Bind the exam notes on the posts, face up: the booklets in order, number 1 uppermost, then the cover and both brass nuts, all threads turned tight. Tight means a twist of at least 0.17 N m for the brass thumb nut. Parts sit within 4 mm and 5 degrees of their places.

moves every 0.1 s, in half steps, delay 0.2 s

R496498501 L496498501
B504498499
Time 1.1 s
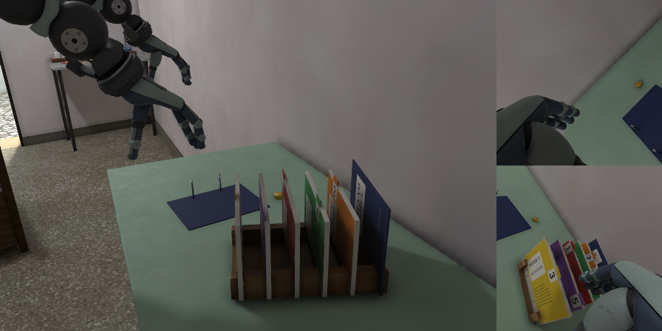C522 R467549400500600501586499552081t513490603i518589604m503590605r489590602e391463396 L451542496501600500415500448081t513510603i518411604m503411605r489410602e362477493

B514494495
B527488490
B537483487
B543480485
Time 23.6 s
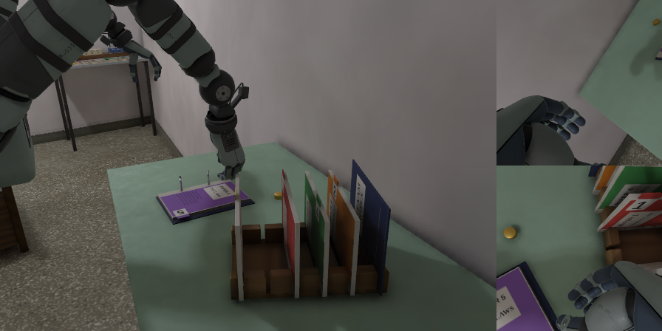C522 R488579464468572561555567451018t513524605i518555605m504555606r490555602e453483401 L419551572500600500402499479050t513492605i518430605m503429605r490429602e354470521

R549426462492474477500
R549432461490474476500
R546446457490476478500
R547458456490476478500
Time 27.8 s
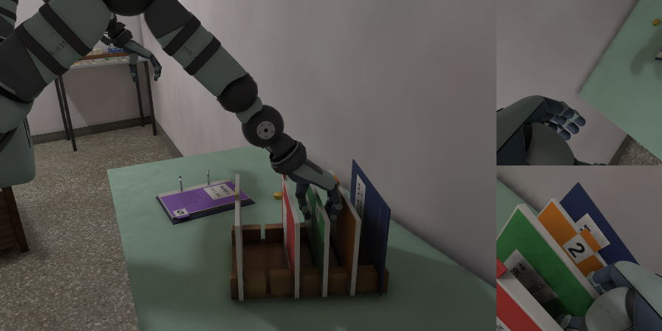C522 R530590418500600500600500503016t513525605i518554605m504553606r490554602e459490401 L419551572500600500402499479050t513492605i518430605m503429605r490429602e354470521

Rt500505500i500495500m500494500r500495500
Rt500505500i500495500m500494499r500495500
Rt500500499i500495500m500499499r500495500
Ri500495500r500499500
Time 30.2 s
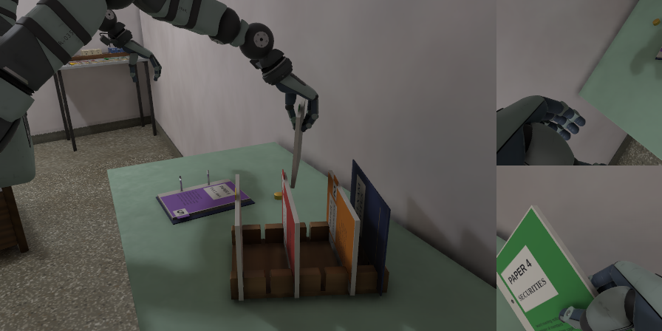C522 R526561470494600504600506499002t514531605i518547606m503545606r490544602e447490427 L419551573500600500402499479050t513492605i518430605m503429605r490429602e353470521

R454538499519518529500
R452536498519518529500
R452534500517516528500
R449530503515518527500t498517494i499490496
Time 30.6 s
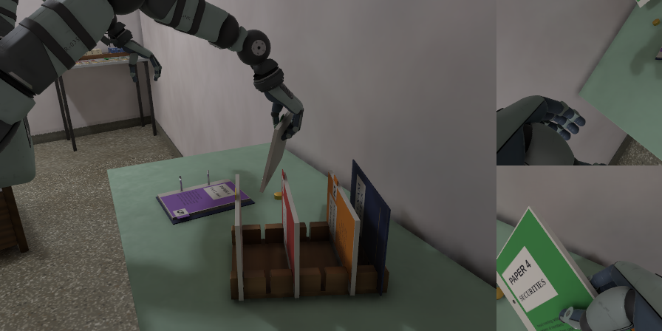C522 R517568472478596517596524490002t514531605i518547606m503545605r490543602e450490423 L419551572500600500402500479050t513492605i518430605m503429605r490429602e353470521

R447528503517518528500
R448524501517518526500
R448522501515520525500
R449520503515520527500
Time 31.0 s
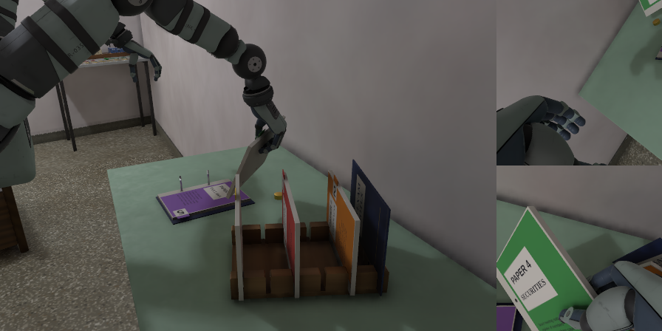C522 R504576474460585535586548481003t513530605i517547606m503545605r490543602e456491414 L419551572500600500402499479050t513492605i518430605m503429605r490429602e353470521

R449520503515520527500
R451520502515520525500
R454520501515522525500
R456518499515522525500
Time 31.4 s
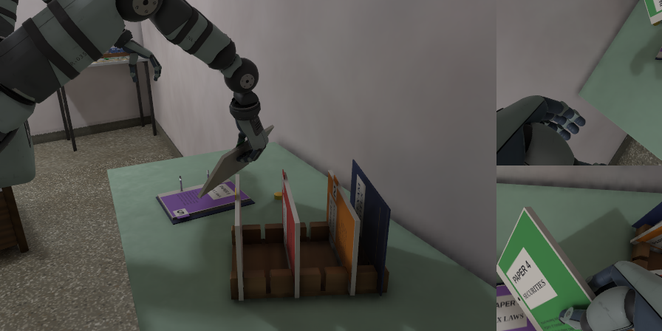C522 R494580476452573549573564476003t513530605i517547606m503545605r490543602e459493409 L419551572500600500402500479050t513492605i518430605m503429605r490429602e353470521

R459518498513522525500
R463520497514524523500
R468520495514524523500
R471520493514524523500
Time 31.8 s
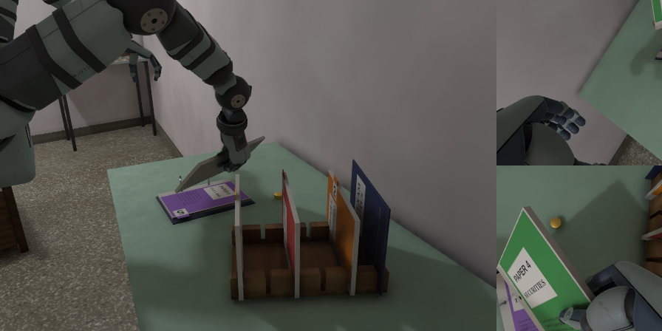C522 R484585477449557565554580473003t513530605i517547606m503545605r490543602e464497400 L419551572500600500402499479050t513492605i518430605m503429605r490429602e354470521

R473520492514526523500
R476520491514526523500t497518493
R478518491513524520500
R487512494509514513500
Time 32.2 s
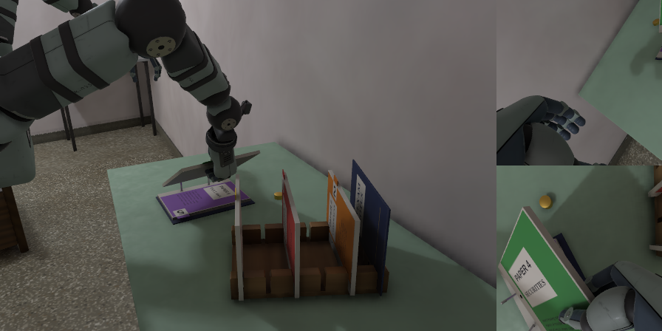C522 R478589477455540579534590474003t513530605i517547605m503545605r490543602e468504392 L419551572500600500402499479050t513492605i518430605m503429605r490429602e354470521

R495502496
hold
hold
R490510518514500502500
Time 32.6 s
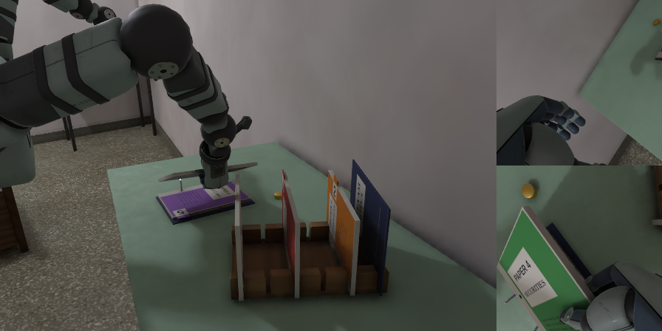C522 R475592476460531587522595476003t513530605i517547605m503545605r490543602e470509387 L419551572500600500402499479050t513492605i518430605m503429605r490429602e354470521

R481520534528502504500
R480524538534504506500
R483522537532502503500
R485522529520502502500
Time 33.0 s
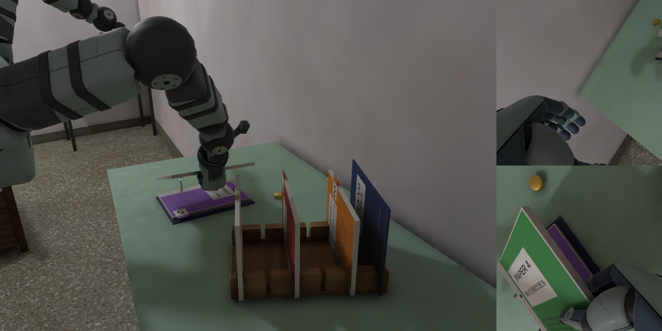C522 R473594480460521589520597486003t512530605i517547605m503545605r490543602e472515387 L419551572500600500402500479050t513492605i518430605m503429605r490429602e354470521

R485522521510502503500
R491512510
hold
hold
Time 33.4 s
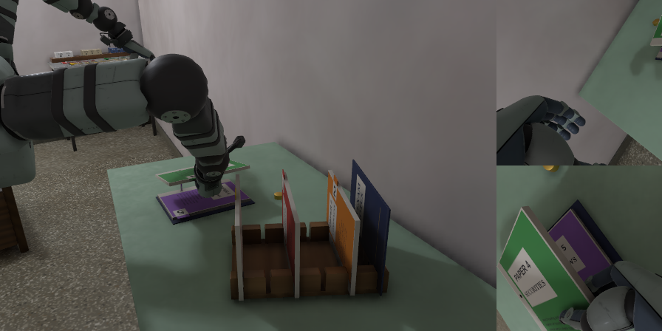C522 R470599487461506592517598501003t512530605i517547605m503545605r490543602e474525388 L419551572500600500402499479050t513492605i518430605m503429605r490429602e354470521

hold
hold
hold
hold
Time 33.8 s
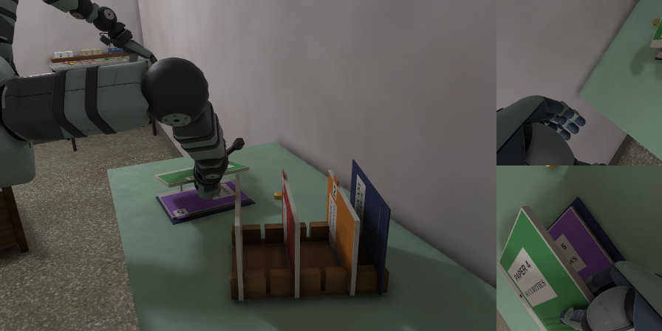C522 R470599488461506592517598501003t512530605i517547605m503545605r490543602e474526389 L419551572500600500402499479050t513492605i518430605m503429605r490429602e354470521

hold
R501504498502500501500
R501510498
R499514498502498501500
R498514499
R499516498
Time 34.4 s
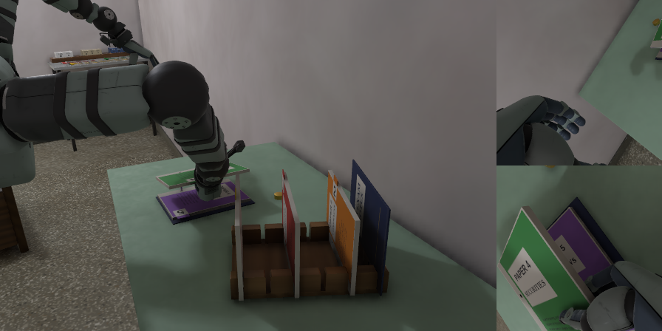C522 R470601488461505592517599502003t512530605i517547605m503545605r490543602e474527389 L419551572500600500402499479050t513492605i518430605m503429605r490429602e354470521

R499514498
R499508498
hold
R501498498
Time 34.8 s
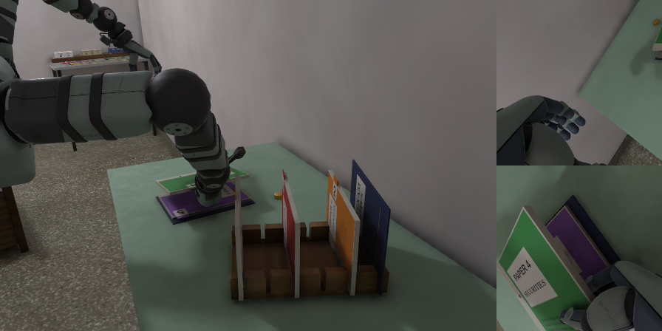C522 R470604488461504592517599502003t512530605i517547605m503545605r490543602e475530390 L419551572500600500402499479050t513492605i518430605m503429605r490429602e354470521

hold
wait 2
R499502498488500498500t499509497i500495498m501497498r499500500
R501506498476498497500t501500500i500499500m500499500r500499500
R499506498472496496500t500499500i500501500m500501500r500501500
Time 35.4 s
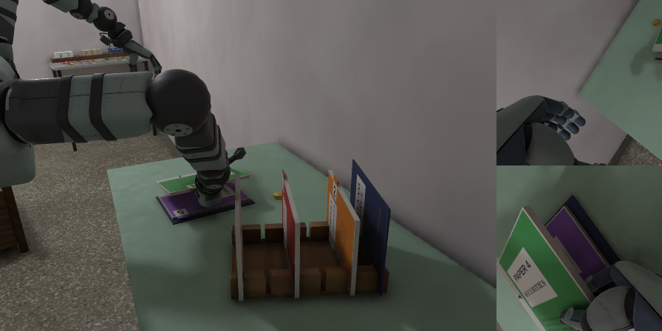C522 R470605488461506592517599501003t512530605i517547605m503545605r490543602e475529391 L419551572500600500402499479050t513492605i518430605m503429605r490429602e354470521

R499506498470496495500
R499506498470498495500t499499500i500500499m500501500r500502500
R501506496473498494500t499499500i500500499m500501500r500502500
R507504485474498490500t499496499i500504499m500505499r500505500
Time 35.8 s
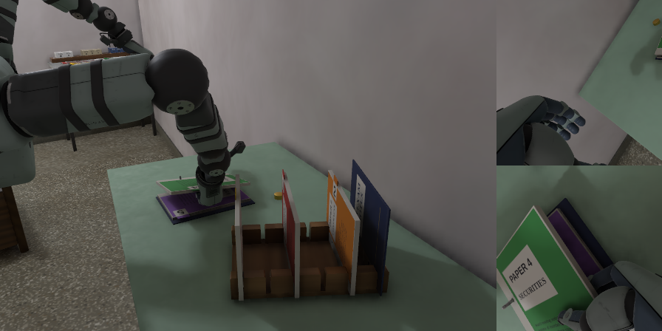C522 R470607487459524588519597483006t513529605i517549606m503546606r490544602e474523397 L419551572500600500402499479050t513492605i518430605m503429605r490429602e354470521

R512502472474500488500t500494499i500508499m500510499r500508500
R515504463474500488500t500496499i500508500r500505500
R516506461474500488500i500504500m501504500r500507499
R519504458474500488500i500499500m501500500
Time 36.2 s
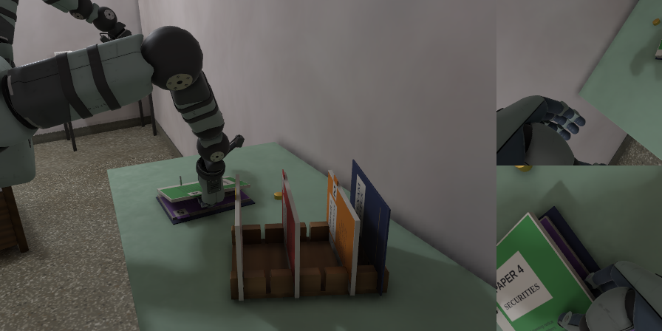C522 R472609484461544581526590464014t512526605i517553605m503552605r490550602e471516405 L419551572500600500402499479050t513492605i518430605m503429605r490429602e354470521

R520498456476500489500i500498500r500503499
R518474460486500492500m500499500
R515448465493498496500r500499500
R511424472497494495500r500498501
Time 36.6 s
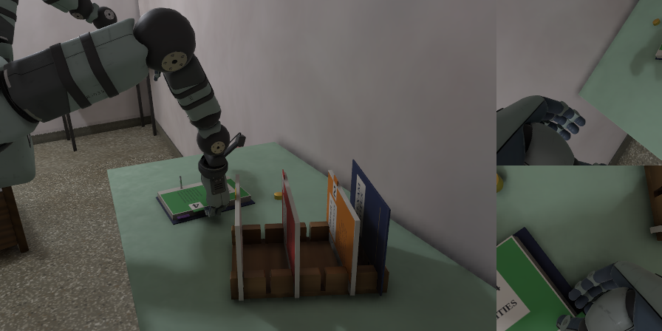C522 R477610474466563570534577446019t513524604i517555605m504555605r490557602e468508407 L419551572500600500402499479050t513492605i518430605m503429605r490429602e354470521

R511408476498490491500
R514402475496486486500r500499500
R516402469495482482500
R517404465494478479500
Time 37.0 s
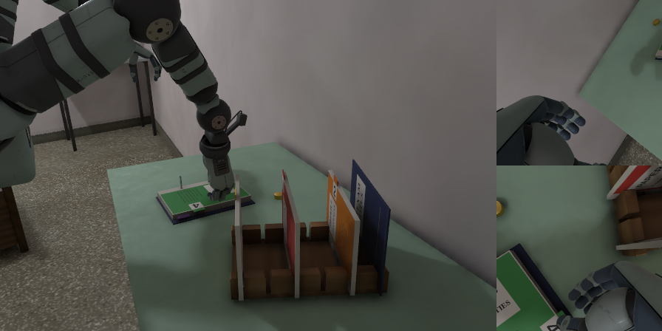C522 R480592468466567567541574447019t513524604i517555605m503555605r490556602e462494400 L419551572500600500402499479050t513492605i518430605m503429605r490429602e354470521

R517406463494476479500
R518408460494476479500
R519412458492476477500
R517420457490476476500
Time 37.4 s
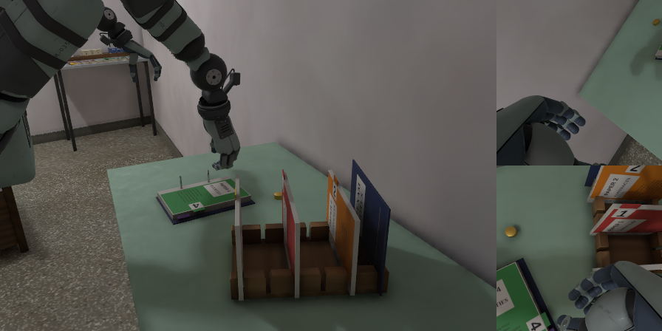C522 R484571460467575557561563452019t513524604i517555605m503555605r490555602e451480393 L419551572500600500402499479050t513492605i518430605m503429605r490429602e354470521

R515428457490474478500
R516440455489474480500
R516452453487476480500
R514468452486476477500
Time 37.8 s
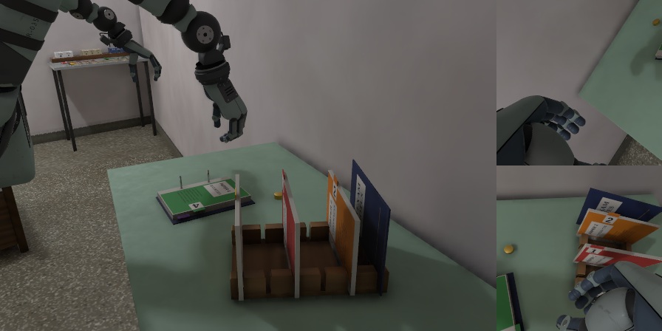C522 R487556452471583547577550460019t513524604i517555605m503555605r490555602e442473389 L419551572500600500402500479050t513492605i518430605m503429605r490429602e354470521

R512484452485476479500
R511500451485476481500e487494481
R509516450485476481500
R507530450483476480500
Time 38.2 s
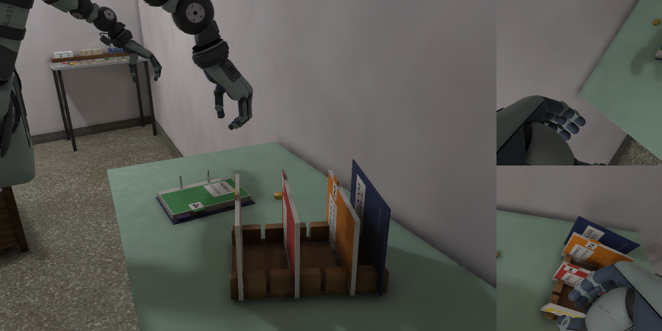C522 R491549441477592533590533471019t513524604i517555605m503555605r490555602e434469385 L419551572500600500402500479050t513492605i518430605m503429605r490429602e354470521

R505542449482476482500
R503552449482476482500
R503558449480478482500
R503562449480478482500
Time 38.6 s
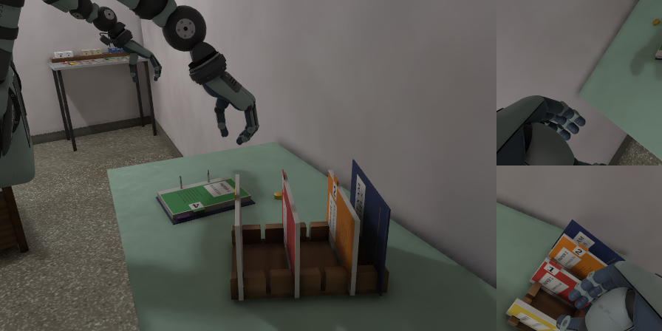C522 R493555430486598517598516485019t513524604i517555605m503555605r490555602e433469381 L419551572500600500402499479050t513492605i518430605m503429605r490429602e354470521

R502560452482480484500
R498538470490488491500
hold
hold
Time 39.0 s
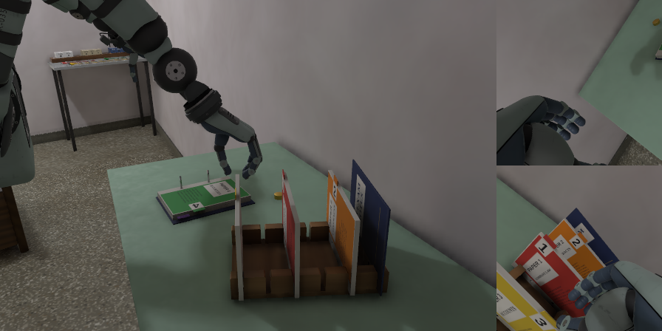C522 R494570418499600500600501502019t513524604i517555605m503555605r490555602e438471381 L419551572500600500402499479050t513492605i518430605m503429605r490429602e354470521

hold
hold
R498520499
R498544499
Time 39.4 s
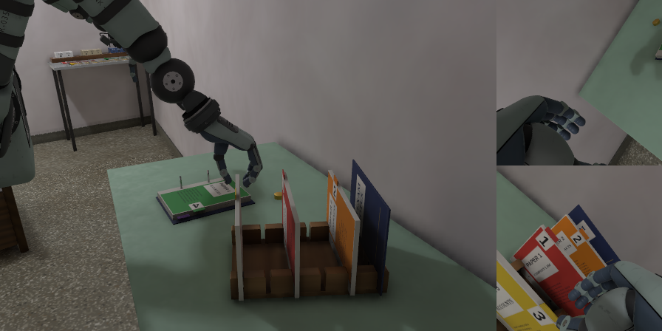C522 R494570418499600500600501502019t513524604i517555605m503555605r490555602e438471381 L419551572500600500402500479050t513492605i518430605m503429605r490429602e354470521

R499556498
R501560498
R499562498501500498500
R498558499
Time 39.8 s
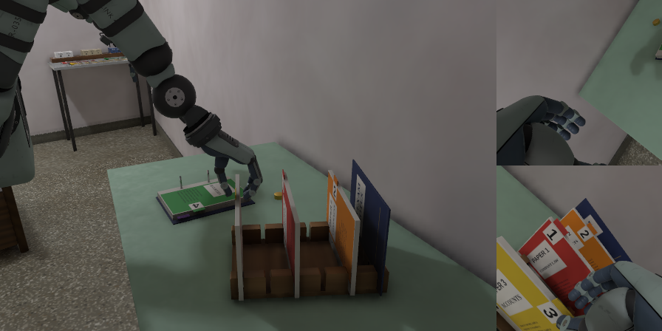C522 R494580418499600500600501502019t513524604i517555605m503555605r490555602e447476385 L419551572500600500402499479050t513492605i518430605m503429605r490429602e354470521

R496534499
R498510499
hold
R499498498
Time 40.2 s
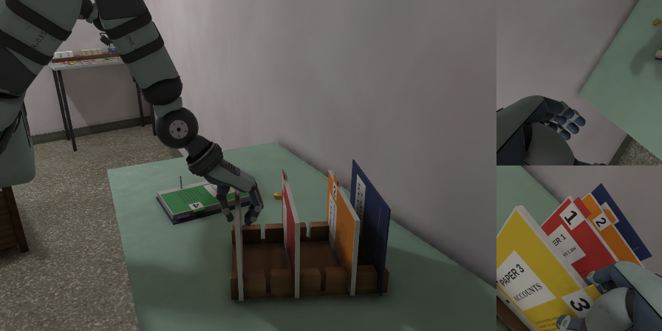C522 R494590418500600500600500502019t513524604i517555605m503555605r490555602e452481389 L419551572499600500402499479050t513492605i518430605m503429605r490429602e354470521

Rt500501500m500499500r500499500
Rt500504500i500497500m500496500r500496500
Rm500496500
Rt500504500i500496500m500496500r500495500
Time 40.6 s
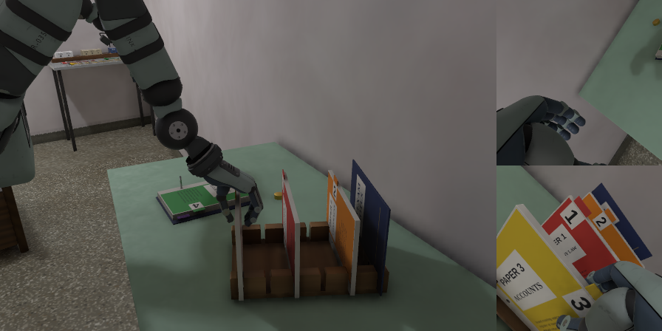C522 R494590418500600500600500502018t513524604i517555605m503555605r490555602e452481389 L419551572500600500402500479050t513492605i518430605m503429605r490429602e354470521

Rt500504500i500496500m500495500r500495500
Rt500504500i500496500r500495500
Rt500504500i500496500m500495500r500495500
Rt500499500i500496500m500495500r500495500
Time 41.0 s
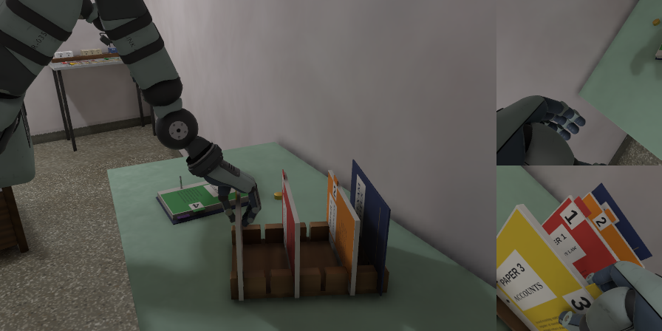C522 R494590418500600500600500502007t513529604i517550605m503548605r490548602e452481389 L419551572500600500402499479050t513492605i518430605m503429605r490429602e354470521

Ri500496500m500501500r500501500
Ri500496500
Ri500495500
Rt500507498i500498499m500497499r500499500
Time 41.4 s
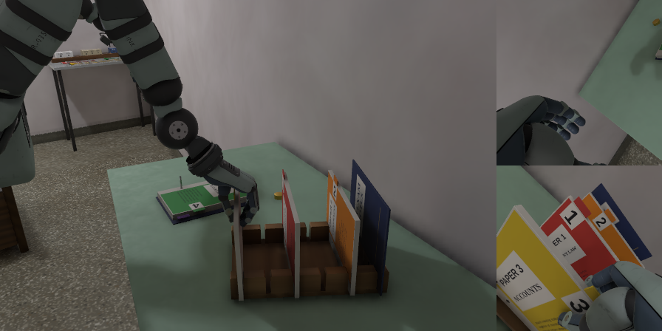C522 R494590418500600500600500502007t513527605i517546605m503547605r489546602e452481389 L419551572500600500402499479050t513492605i518430605m503429605r490429602e354470521

Rt501514496i500495497m500494498r500498499
Rt502518494i500493496m500493498
R498494499i499491496r500498499
R498464499t501515495i499491496
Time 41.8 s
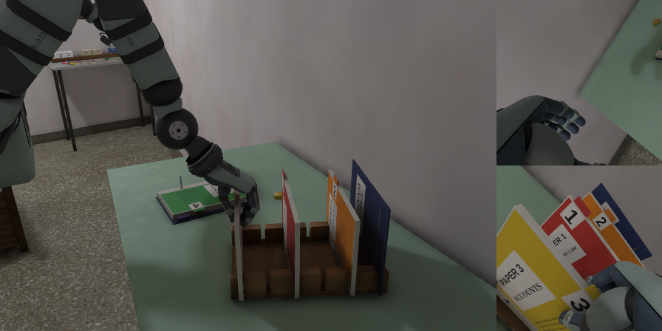C522 R494590418500600500600500502003t513530604i518546605m503546605r489547602e452481389 L419551572500600500402499479050t513492605i518430605m503429605r490429602e354470521

R498430499
R499408504e443458468
R498402512e439460473
R499398523e437462487
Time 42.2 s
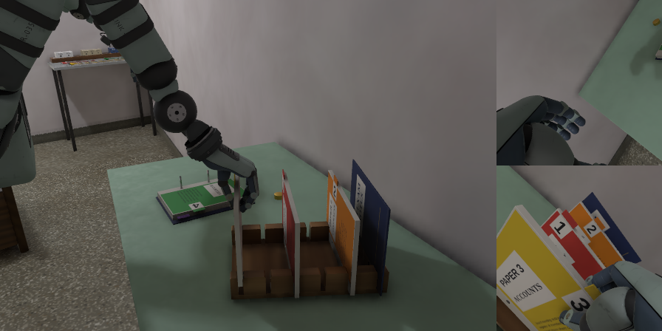C522 R494580418500600500600500502003t512530604i517545605m503546605r489546602e447477386 L419551572499600500402499479050t513492605i518430605m503429605r490429602e354470521

R499396531e438466498
R496400541501502504500e446474505
R493414550506502508500
R487462563514504515500
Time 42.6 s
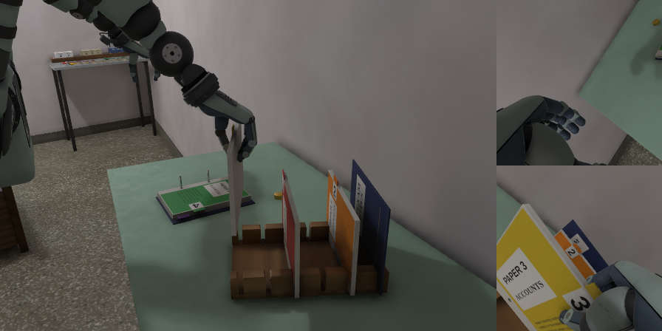C522 R493555425499600500600501502003t513530604i517546605m503545605r489546601e430467383 L419551572499600500402499479050t513492605i518430605m503429605r490429602e354470521

R481514570520508523500
R479544569523510528500
R479554565525510528500
R476554558523512528500
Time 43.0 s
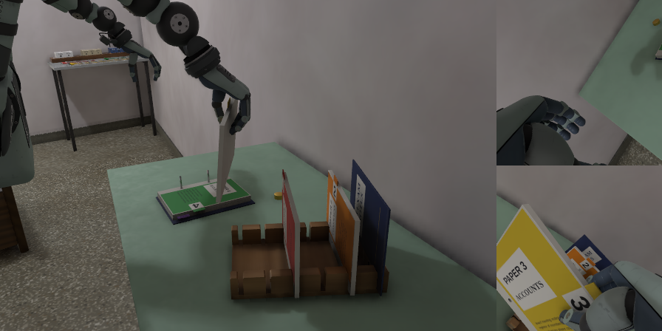C522 R490553439486598512599514499003t513530604i517546605m503545605r489545601e431467386 L419551572500600500402500479050t513492605i518430605m503429605r490429602e354470521

R476550553521514527500
R475544549521516527500
R476542545521516529500
R478540539519516529500
